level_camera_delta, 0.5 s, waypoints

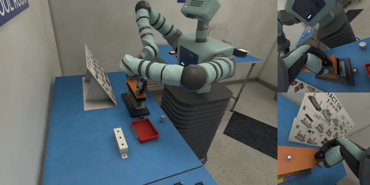R -8 467 913, 0 100 1, -93 0 36, 31, tips 13 17 104, 20 61 105, 6 61 105. L 47 468 762, 0 100 0, -57 0 -82, 32, tips 14 -17 104, 20 -62 105, 5 -62 105. Base. Camera 619, 4 53 85, 100 -7 0

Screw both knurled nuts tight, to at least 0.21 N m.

R500500499499416500503t500499500i500501500m500502500 L499501499499416501503t499502500i500499500m500499500 B500500500
